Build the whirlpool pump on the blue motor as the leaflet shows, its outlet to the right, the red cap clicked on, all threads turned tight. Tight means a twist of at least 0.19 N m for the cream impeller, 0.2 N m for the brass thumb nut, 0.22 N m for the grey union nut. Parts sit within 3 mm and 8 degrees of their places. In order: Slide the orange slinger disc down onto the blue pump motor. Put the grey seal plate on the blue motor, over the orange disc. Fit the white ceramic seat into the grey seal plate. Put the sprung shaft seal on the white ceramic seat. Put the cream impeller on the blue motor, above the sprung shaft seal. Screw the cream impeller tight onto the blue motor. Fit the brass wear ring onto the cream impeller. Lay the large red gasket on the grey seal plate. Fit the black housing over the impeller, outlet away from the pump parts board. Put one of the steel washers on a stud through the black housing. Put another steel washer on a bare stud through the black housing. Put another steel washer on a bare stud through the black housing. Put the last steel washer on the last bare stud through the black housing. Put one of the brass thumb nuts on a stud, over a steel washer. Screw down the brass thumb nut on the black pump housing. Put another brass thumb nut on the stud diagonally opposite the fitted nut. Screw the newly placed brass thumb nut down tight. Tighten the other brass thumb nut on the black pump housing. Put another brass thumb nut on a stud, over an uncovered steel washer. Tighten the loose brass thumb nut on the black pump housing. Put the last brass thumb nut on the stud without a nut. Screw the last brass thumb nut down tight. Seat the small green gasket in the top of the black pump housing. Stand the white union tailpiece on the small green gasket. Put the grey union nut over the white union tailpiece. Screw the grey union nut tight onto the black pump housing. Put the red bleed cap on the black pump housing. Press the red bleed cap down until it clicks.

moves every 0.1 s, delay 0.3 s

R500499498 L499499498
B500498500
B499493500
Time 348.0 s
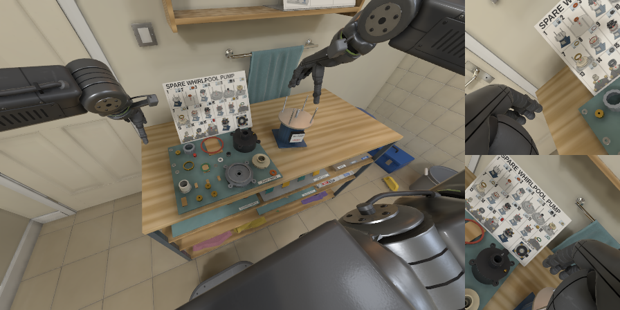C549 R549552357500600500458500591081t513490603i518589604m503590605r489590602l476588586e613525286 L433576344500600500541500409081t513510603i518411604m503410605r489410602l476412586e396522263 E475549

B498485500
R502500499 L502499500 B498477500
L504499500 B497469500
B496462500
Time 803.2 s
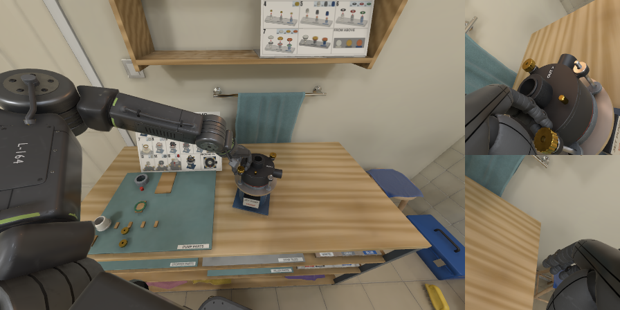C542 R619557290500600500531500595081t513490603i518589604m503590605r489590602l476588586e620533195 L507596343498600497431496428026t512480605i520441605m505441605r491465553l482466547e418529318 E518542

L499498500503447501500i499500500r500500501l501500501
Lt501500500
hold
L497499500r500500501l500500501
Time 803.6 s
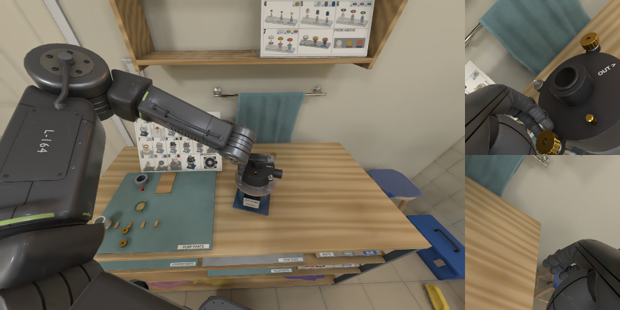C542 R619557290500600500531500595081t513490603i518589604m503590605r489590602l476588586e620533195 L507596343501600498503498400025t512480605i520442605m505442605r491466554l482467548e435521321 E518542

Le505496499
L499499499
hold
hold
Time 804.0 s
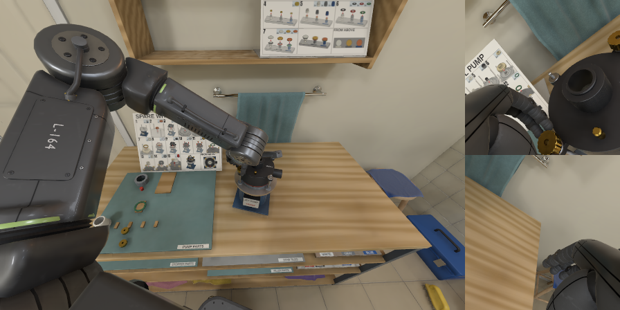C542 R619557290500600500531500595081t513490603i518589604m503590605r489590602l476588586e620532195 L507596343500600500521500402025t513480605i520442605m505442605r491466555l482467549e444516320 E518542

Lt500496500i500503500m500503500
Lt500495500i500505500m500505500
Lt500498500i500501500m500501500
Lt501487496i500506498m500505497r500500499
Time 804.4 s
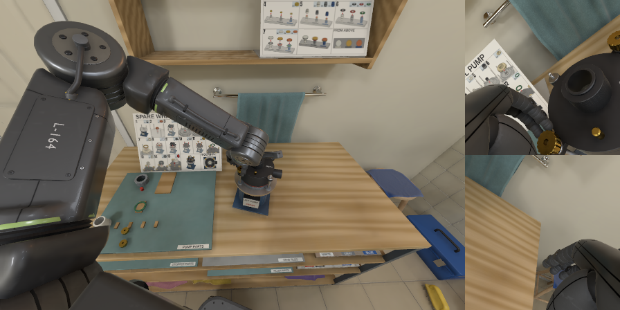C542 R619557290500600500531500595081t513490603i518589604m503590605r489590602l476588586e620533195 L507596343500600500521500402025t513480605i519442605m505442605r491466555l482467550e445515320 E518542

Lt502475490i499511496m499511495r500500497l501500498
Lt503469486i498515495m499514494
L499499500500502500500t503469485i498515494m499515493
L498499500500512500500t504466482i497517493m500516492r500500498l501500498
L498499500500525500500t504467483i498516494r500500498
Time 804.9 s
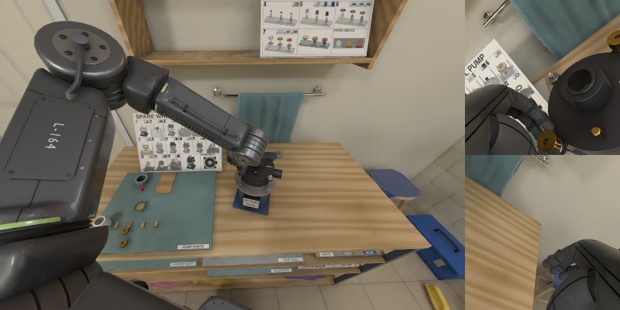C542 R619557290500600500531500595081t513490603i518589604m503590605r489590602l476588586e620533195 L507596343500600500521500402017t513475604i520446605m505445604r491466554l482467549e445515320 E518542

L498499500500542499500t503469484i498514494m499515493r500500498l500500498
L498499500500555499500t502471486i498513495m498513494r500500498l500500498e445521498
L499499500500563499500t502475489i497511496m498511495r500500498e436533498
L498499500500567500500t501478491i498509497m500510496r500499498l500500498
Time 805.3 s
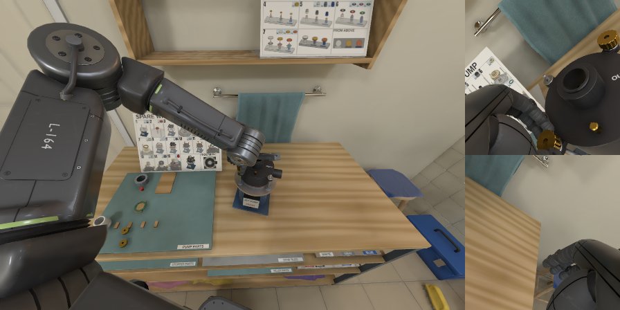C542 R619557290500600500531500595081t513490603i518589604m503590605r489590602l476588586e620533195 L507596343499600500507500400016t514474604i520447605m507446604r492466551l483467547e443516320 E518542

L498499500500568499500t501479492m500509496r500499498l500499498e448534494
L498499500501568499500t500480492m500509497
L499499500501567498500r500499499
L499499500501566498500t500478491i499511496m500511496r500499499l500499499
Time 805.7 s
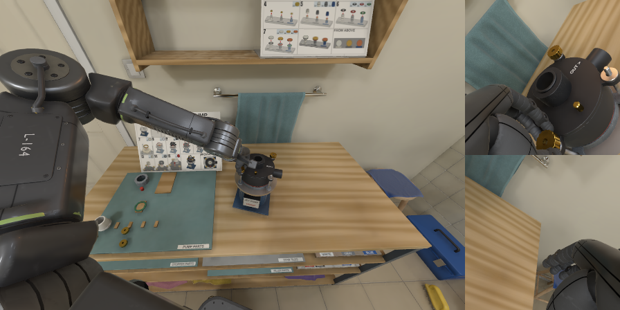C542 R619557290500600500531500595081t513490603i518589604m503590605r489590602l476588586e621533195 L507596343499600499446498416016t514474604i519446605m504446604r492466549l482467544e426523319 E518542

L499499501500566497500t500475490i498513496m500512495
L500499500499567497500t501474488i498514495m500513494r500499499
L500499500499568497500e519537518
L500499500499569497500
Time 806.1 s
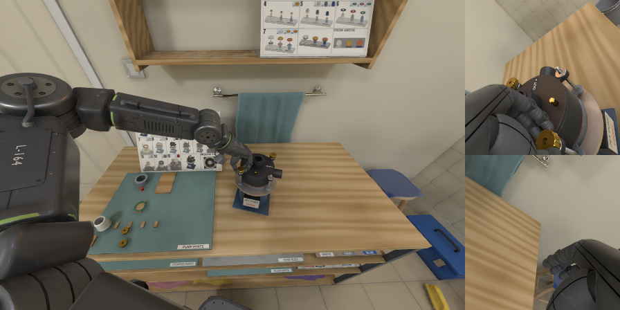C542 R619557290500600500531500595081t513490603i518589604m503590605r489590602l476588586e620533195 L507596343497600500404497471016t514474604i520446605m504445605r492465547l482466543e416530318 E518542

L500499499499569498500e541521520
L500499499498566498500e546513518
L500499498498549499500
L500499498499529499500
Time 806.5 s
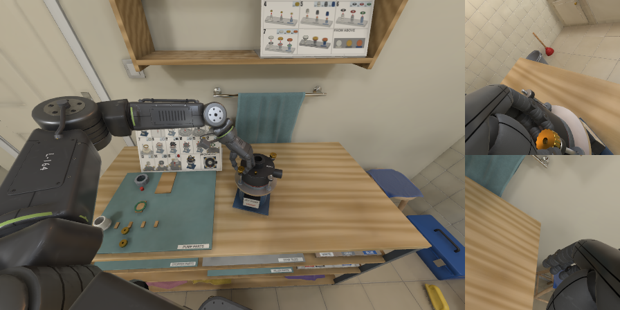C542 R619557290500600500531500595081t513490603i518589604m503590605r489590602l476588586e621533195 L507596344498600501408498540016t514474604i520446605m504446604r492464547l482465542e420541323 E518542

L500499498t499474489
L500499498500505500500
hold
Lt499475489i498512496m501512496
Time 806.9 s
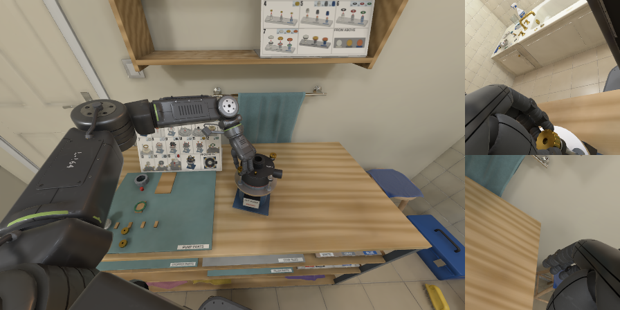C542 R619557290500600500531500595081t513490603i518589604m503590605r489590602l476588586e620533195 L507596343500600500439500579016t514474604i520446605m504446604r492464547l482465542e431545327 E518542

hold
Lt499481493i499508497m500508497
Lt500493498i500503499m499503498
Lt501500500i500499500m499500499
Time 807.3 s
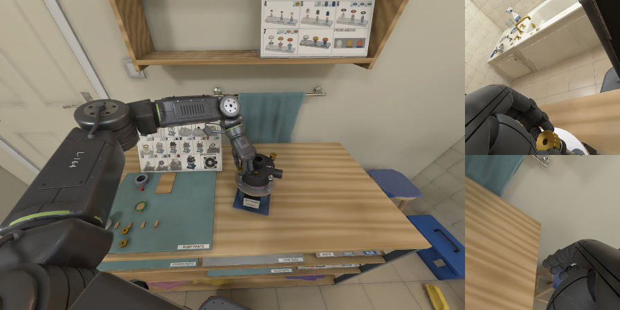C542 R619557290500600500531500595081t513490603i518589604m503590605r489590602l476588586e621533195 L507596343500600500441500581016t513475604i519447605m505446605r492464547l482465542e432545327 E518542

Lt501501500m499499500
Lt500501500i500498500m500498500
L499499499t500501500i500498500m500498500
L499499499500498500500i500498500
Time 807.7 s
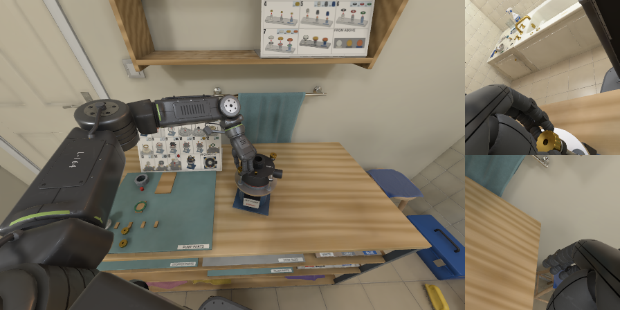C542 R619557290500600500531500595081t513490603i518589604m503590605r489590602l476588586e621533195 L507596343500600500441500581019t513477604i520445605m505445604r492464547l482465542e432545327 E518542

L499499499500487500500t500500499i500499500m500501500e491496497
L499500499500472500500i500501500m500501500
L498500499501453500500e465489487
L498499499501439499500
L498499499501430499500e459473478
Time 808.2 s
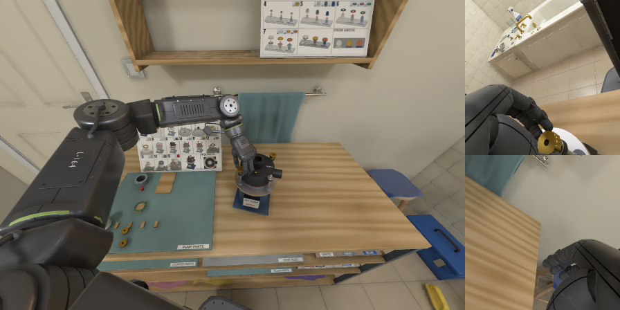C542 R619557290500600500531500595081t513490603i518589604m503590605r489590602l476588586e620533195 L507596343499600500439500579023t513478604i520443605m504443604r492464547l482465542e432544327 E518542

L499498499500426498500
L499498499500429498500
L499498498500434497500e494463485
L499498497500437498500e498482493
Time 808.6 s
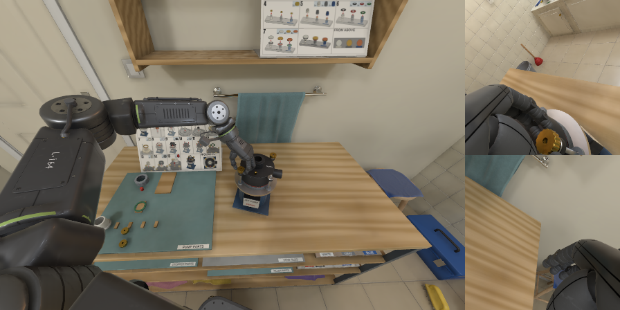C542 R619557290500600500531500595081t513490603i518589604m503590605r489590602l476588586e621533195 L507596344498600501406497535022t513478603i520444605m504444604r492464547l482465542e421540323 E518542

L500498498501434498500i499502500e505497502
L500498499502429498500i499503500
L501497501503424498500i499503499e537492513
Re499496500 L500497501503423498500m500503499e554481513
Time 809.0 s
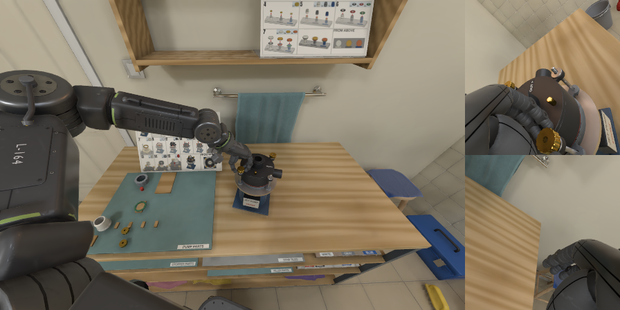C542 R619557290500600500531500595081t513490603i518589604m503590605r489590602l476588586e620533195 L506596343497600499407497463022t514478603i520443605m504444604r492464547l482465542e417529318 E518542

L500498501503422499500e572463506
L499498500503433500500m499503499e573457498
L498498500503454501500i500502499
L498497499502475501500m500501500
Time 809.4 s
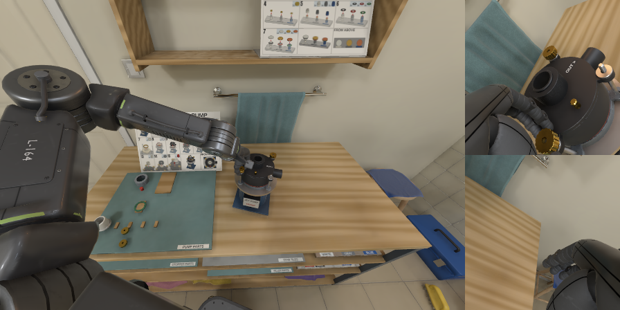C542 R619557290500600500531500595081t513490603i518589604m503590605r489590602l476588586e620533195 L507596343499600498458498409022t514478603i519444605m504443605r492464547l482465542e425527321 E518542

Lm501500500
Li500501500
hold
hold
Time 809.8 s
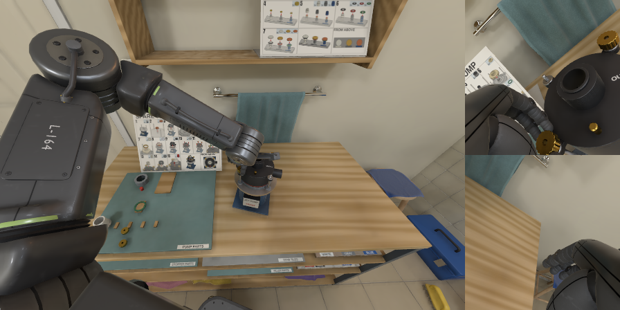C542 R619557290500600500531500595081t513490603i518589604m503590605r489590602l476588586e620532195 L507596343501600500514500401021t513478603i519445604m504445604r492464547l482465542e442517320 E518542

Lt499502501i500496501m501503501r500502509l501502508
Lt500492499i500501500m500503500r500502508l501502507
Lt501484496i499506499m500506498r500501504l500501504
Lt502480494i499509498m500508496r500500498l500500498
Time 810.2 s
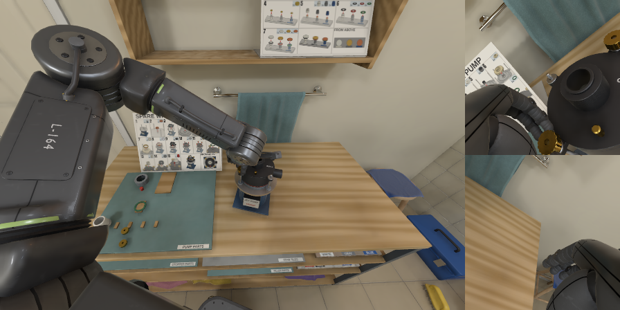C542 R619557290500600500531500595081t513490603i518589604m503590605r489590602l476588586e620532195 L507596343500600500517500401021t514478603i520445604m505445604r492464547l482465542e443516320 E518542

Lt501484495i499507498l501500498
Lt501481493i499508497m500509496r500500498l501499498
L499500500500505500500t501478491i499510496m499511495r500500498l501499498
L499500500500516500500i499510497r500500498e487500499
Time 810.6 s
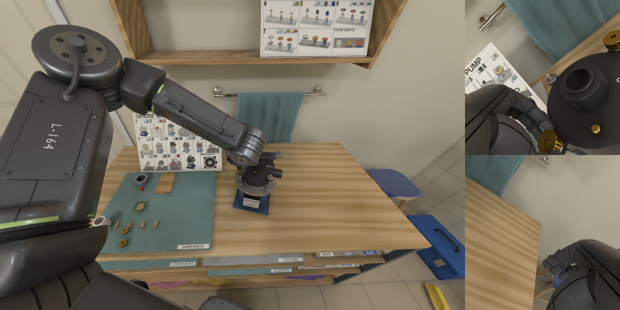C542 R619557290500600500531500595081t513490603i518589604m503590605r489590602l476588586e620532195 L507596343500600500517500401018t514475604i519445605m505445605r492466553l482467548e443516320 E518542

L499500500500532500500t502476491i499512497m499513495r500500498l500500498
L498500500500550500500t502474490i498513497m500514495r500500498e451516498
L498500500500564499500t502471487i498514495m500515494e437529497
L498500499500572499500t503468484i498515494m500516492r499499499l500499499e435535495
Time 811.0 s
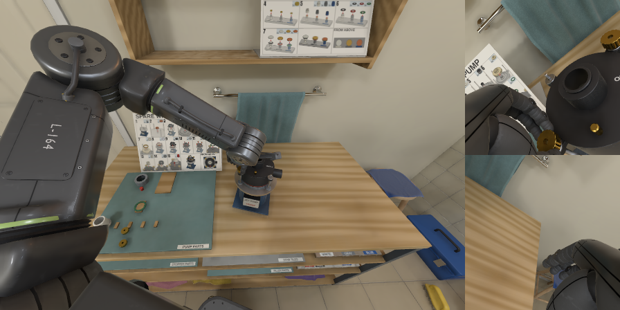C542 R619557290500600500531500595081t513490603i518589604m503590605r489590602l476588586e620532195 L507596343500600500512500401016t514475603i520446604m505446604r492466550l483466545e442516320 E518542

L498500499500574499500t502470486i498514495m499515493
L498500499500571499500t502472488i498512496m499514494r500499499
L499500500501568498500t501475489r500499499l500499499e472531498
L499500500501567498500t501477491i498512496m501513495e480545505
